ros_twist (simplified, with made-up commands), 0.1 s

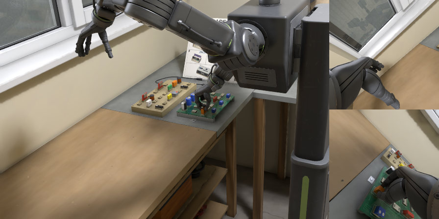R 365 -159 52, -1 -1 -100, 100 -2 -1, 5, tips 13 27 104, 14 51 105, 4 37 92, -8 36 47, -18 35 43. L 503 267 416, 0 0 -100, -100 0 0, 81, tips 13 10 103, 18 -89 104, 3 -90 105, -11 -90 102, -24 -88 86. Base. Camera -308 1170 796, 49 -75 -44, -86 -51 -9

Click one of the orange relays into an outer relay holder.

right_twist: {linear: {x: 0.117, y: -0.078, z: 0.100}, angular: {x: 0.00, y: 0.00, z: 0.00}}
right_gripper: {position: 0.009}
right_thumb: {thumb_x: -0.001, thumb_y: -0.039, thumb_z: 0.000}
right_index: {index_x: -0.009, index_y: 0.052, index_z: 0.001}
right_middle: {middle_x: 0.000, middle_y: -0.021, middle_z: -0.098}
right_ring: {ring_x: 0.001, ring_y: -0.012, ring_z: 0.021}
right_little: {little_x: -0.003, little_y: 0.000, little_z: 0.009}
left_twist: {linear: {x: 0.000, y: 0.000, z: 0.000}, angular: {x: 0.00, y: 0.00, z: 0.00}}
left_gripper: {position: 0.081}
left_thumb: {thumb_x: 0.000, thumb_y: 0.000, thumb_z: 0.000}
left_index: {index_x: 0.000, index_y: 0.000, index_z: 0.000}
left_middle: {middle_x: 0.000, middle_y: 0.000, middle_z: 0.000}
left_ring: {ring_x: 0.000, ring_y: 0.000, ring_z: 0.000}
left_little: {little_x: 0.000, little_y: 0.000, little_z: 0.000}
cmd_vel: {linear: {x: 0.000, y: 0.000}, angular: {z: 0.00}}
